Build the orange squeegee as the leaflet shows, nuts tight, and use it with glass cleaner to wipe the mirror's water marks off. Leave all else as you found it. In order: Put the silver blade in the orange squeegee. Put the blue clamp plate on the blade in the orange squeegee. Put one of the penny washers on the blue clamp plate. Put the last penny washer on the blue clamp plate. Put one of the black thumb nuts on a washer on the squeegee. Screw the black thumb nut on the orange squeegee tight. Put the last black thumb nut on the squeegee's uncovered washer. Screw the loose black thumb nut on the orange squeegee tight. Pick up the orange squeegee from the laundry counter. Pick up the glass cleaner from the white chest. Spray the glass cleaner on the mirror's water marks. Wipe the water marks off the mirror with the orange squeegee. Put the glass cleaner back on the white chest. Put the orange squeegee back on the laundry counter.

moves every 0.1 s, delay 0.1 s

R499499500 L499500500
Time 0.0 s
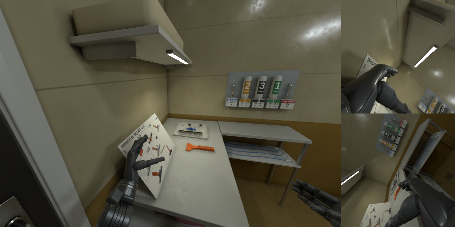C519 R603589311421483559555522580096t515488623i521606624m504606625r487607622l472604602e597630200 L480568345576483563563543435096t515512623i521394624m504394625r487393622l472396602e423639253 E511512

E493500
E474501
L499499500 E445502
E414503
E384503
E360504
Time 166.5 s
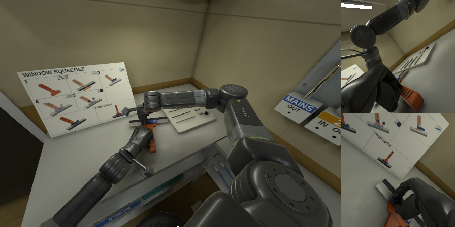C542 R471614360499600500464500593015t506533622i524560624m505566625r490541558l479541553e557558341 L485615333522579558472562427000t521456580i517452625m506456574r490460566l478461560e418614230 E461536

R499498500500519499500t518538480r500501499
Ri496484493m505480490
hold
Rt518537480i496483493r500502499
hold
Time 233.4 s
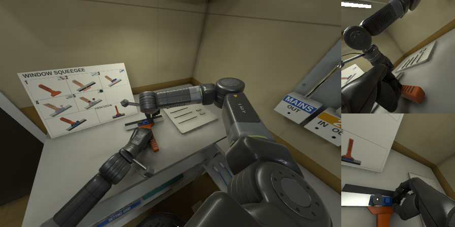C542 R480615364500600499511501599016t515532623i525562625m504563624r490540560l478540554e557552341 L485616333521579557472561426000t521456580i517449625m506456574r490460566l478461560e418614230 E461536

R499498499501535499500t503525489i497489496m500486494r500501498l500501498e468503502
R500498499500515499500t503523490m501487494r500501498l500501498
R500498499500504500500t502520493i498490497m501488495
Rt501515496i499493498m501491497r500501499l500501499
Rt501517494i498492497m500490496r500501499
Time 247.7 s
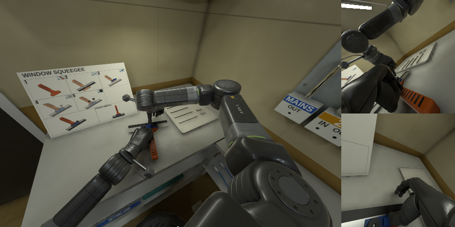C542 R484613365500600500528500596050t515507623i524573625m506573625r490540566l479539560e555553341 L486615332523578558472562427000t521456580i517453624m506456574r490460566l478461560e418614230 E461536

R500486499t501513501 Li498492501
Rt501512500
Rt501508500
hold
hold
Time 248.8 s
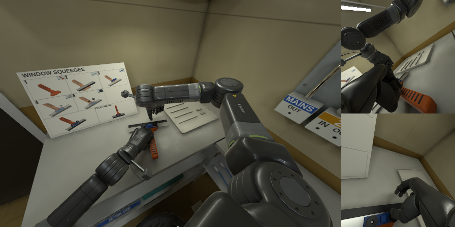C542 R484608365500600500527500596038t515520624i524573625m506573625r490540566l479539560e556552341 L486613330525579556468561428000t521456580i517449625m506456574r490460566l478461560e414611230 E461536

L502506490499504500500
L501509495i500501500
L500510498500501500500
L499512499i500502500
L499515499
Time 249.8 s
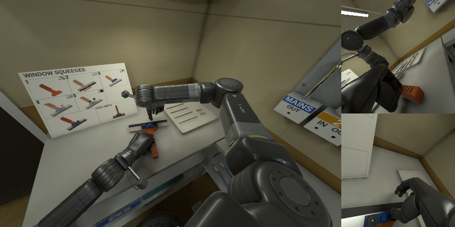C542 R484608366500600500527500596038t515520624i524573625m506573625r490540566l479539560e556552342 L487616326529578555463562431000t521456580i516446626m506456574r490460566l478461560e411611228 E461536

R500499501500479500500t500503500i500498500m500498500 Li501506498
R500499501500460500500t501514498i499493499m500493499r500501498l500500498e538497492 Li501509497
R501500500500450500500t500501500i500499500m500499500r500501500l500500499 Li502510497
R501499500500448500500i500501500m500501500l500500501 Li502511497
R501500499500448500500r500500501l500500501
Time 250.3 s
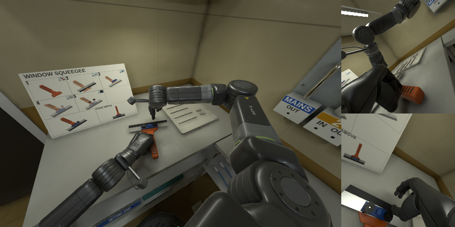C542 R483609366500600500463500593030t515525624i524570625m506570625r490541566l479539559e571552338 L487616326529578555462562431000t521456580i517449626m506456574r490460566l478461560e411611228 E461536

R500499500500451501500e530497488 Li502511496
R500499499500467501500 Li502510496
R501499497500486501500
R501500494
R501501494 Li502514495
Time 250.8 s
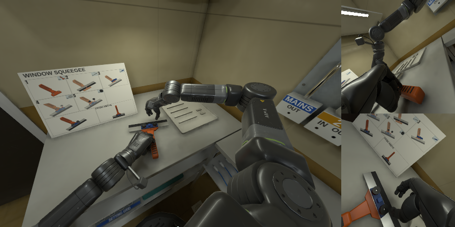C542 R484608364500600500425499566034t515522624i524571625m506571625r490541566l479539560e580551334 L487616326529578555463562431000t521456580i517448626m506456574r490460566l478461560e411611228 E461536

R501501494
R502501494 Li502515494
R502501494
R501500494 Li501515494
R501500493 Li500514495
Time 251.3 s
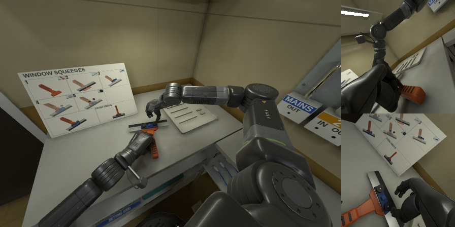C542 R485609361500600500425499566034t515522624i524571625m506571625r490541566l479539560e581551334 L487616326529578555463562431000t521456580i519449626m506456574r490460566l478461560e411611228 E461536

R502500494 Li501515494
R502501494 Li502516494
R501501494 Li502514494
R501500494 Li499514494
R501500494 Li499515493
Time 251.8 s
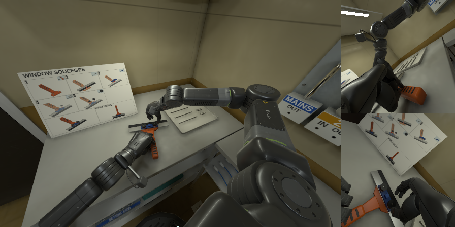C542 R486609358500600500425499566034t515522624i524571625m506571625r490541566l479539560e583552333 L487616326530578555463562431000t521456580i518450625m506456574r490460566l478461560e411611228 E461536

R501500496
R500500498 Li504517493
Li503516493
Li504517493
hold
Li504517493
hold
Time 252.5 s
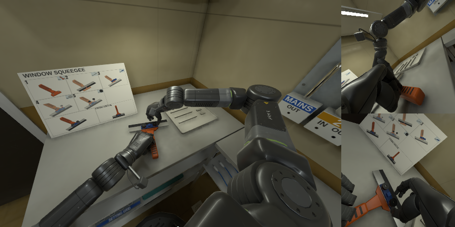C542 R486609357499600500425499566034t515522624i524571625m506571625r490541566l479539560e583552332 L487616326529578555462562431000t521456580i517452625m506456574r490460566l478461560e411611228 E461536

hold
R498500500
R498501501
hold
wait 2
R500505500500500499500t500501500
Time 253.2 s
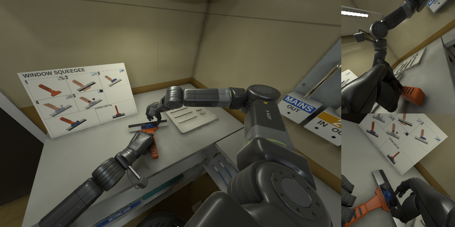C542 R486610357499600500425499566034t515522624i524571625m506571625r490541566l479539560e583552333 L487616326529578555462562431000t521456580i517452625m506456574r490460566l478461560e411611228 E461536

R501510501500501499500t501509498i500497499m500496499r500500499l500500499
R501512501t500502500i500499500m500498500r499500500l501500500
R500509500t500507499i500497500m500497499r500500499l500500499
R499505500t501516496i499492499m500493498r500500497l500501498
R499501500t500501500i499500500m500499500r500499500l500500501
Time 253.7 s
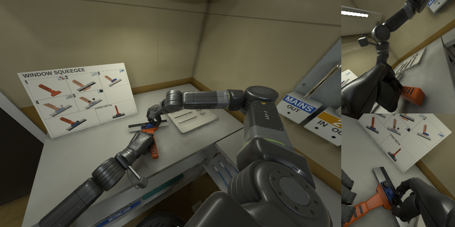C542 R486614357500600500425500567022t515529623i524567625m506567624r490540565l479539558e582553333 L487616326529578555462562431000t521456580i517452625m506456574r490460566l478461560e411611228 E461536

Rt500494502i500502501m500503502r500500501l500500501
Rt499492502i501504501m500505502r500500502
Rm500503501
Rt500499500
R500500500500506500500e498497501
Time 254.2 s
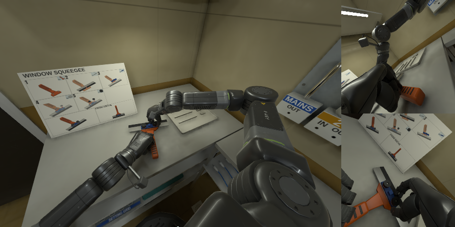C542 R486614357500600500425500566032t515523625i524569626m506570626r490540566l478539559e582553333 L487616326529578555462562431000t521456580i517451625m506456574r490460566l478461560e411611228 E461536

R499500500500517500500
R498499499500518500500t500508500i500494500m500494500
R497500499t500513500i500488500m500488500
R498500499t500507499i499496499m500497499
R499500500500501500500t502519493i498493497m499493496r500500498l501500498
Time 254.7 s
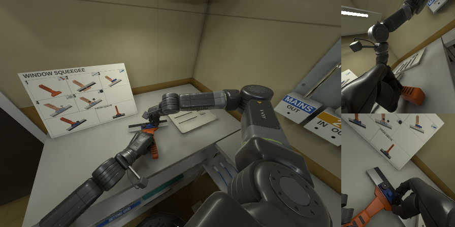C542 R486615357500600500439500579020t514528626i524562626m507564626r490540566l478539559e579553335 L487616326529578555462562431000t521456580i517452625m506456574r490460566l478461560e411611228 E461536

Rt505535483i497487493m499486491r500500497
R498500500500499500500t507543477i497480492m499480490l501500497
Rt507541478r500500497
R498499501500501500500t507542477i497480492m499479490r500500497l501500497
R498499501500511500500
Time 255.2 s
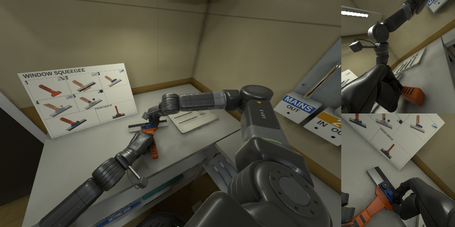C542 R486615357500600500439500579016t514532624i524562624m507564624r490540562l479539556e579553335 L487616326529578555462562431000t521456580i517452625m506456574r490460566l478461560e411611228 E461536

R498499501501527500500r500500497l500500498
R498499501501539500500l500500498e469500513
R499499501501544500500
R500499502500544499500t515541478i497483493m497477489r500501498l500501498
R501499502500545499500t517541478i497485494m497475488 Li503516493
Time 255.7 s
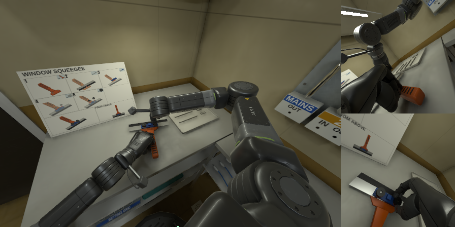C542 R486614357500600500498500600014t505533623i524557623m509566625r491540559l479540553e565553340 L488615326530578555462562431000t521456580i517451625m506456574r490460566l478461560e411611228 E461536

R500498501500535499500e466501506
R500498500500519499500t521541478i496489495m500475487r499501499l500501499
Ri496487494m507479489 Li504517492
hold
Rt520538478i495483492m504476487r500501499l500501499
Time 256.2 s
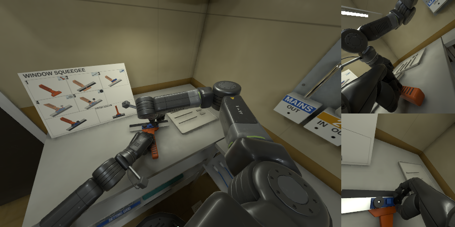C542 R486615357501600500529500596014t508534623i526561625m506565625r490541557l478541551e556555342 L487616326529578555462562431000t521456580i517451625m506456574r490460566l478461560e411611228 E461536

Ri494476490 Li504518492
Rt514540477i495475489m496481490r500501499
Rt508522492i498487496m503494497
R497499502500498501500t500499500i500499500m504504502r500499501l500499501 Li504519491
R496499502500499501500t499498500i501499500m503507503r500499501
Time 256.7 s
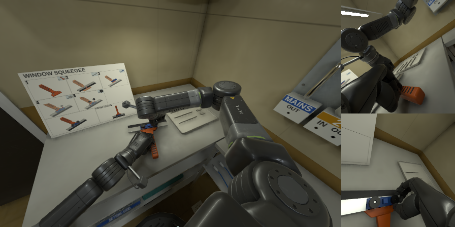C542 R486615357501600500529500596014t514532624i524566626m506556622r490542556l478542551e556555342 L487616327529578555463562431000t521456580i517450625m506456574r490460566l478461560e411611228 E461536

R496499501500502500500i500500499m502508502
R496499500500503500500t499499499i500501499m501507501 Li505519491
R497500500500500500500t500499499i500503499m501504500 Li505520491
R499500500500488500500t502492500i500506500m501508501r500499502l501499502
R500500500500472500500t504492501i500504500m500509501r500499506l501499504
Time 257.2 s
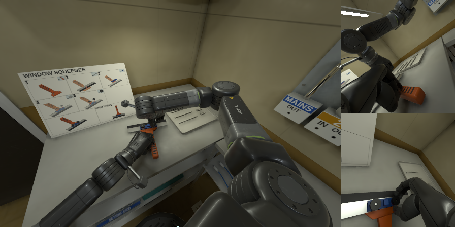C542 R485615357500600500525500597025t512528623i524569625m508566624r490541557l478541552e556555342 L487616326529578555463563432000t521456580i517452625m506456574r490460566l478461560e411611228 E461536

R500499499500460500500t503495501i500501500m499507501l501499503
R500499499500456500500t502499501m499501501l501498503e541495490
R500499499500456500500t501501500i499499500m499497500r500500502l500499504 Li504518492
R500499500499455500500r500500502
R500499500500464501500t500506500i500496500m500496500r500500503l500501503 Li504517492
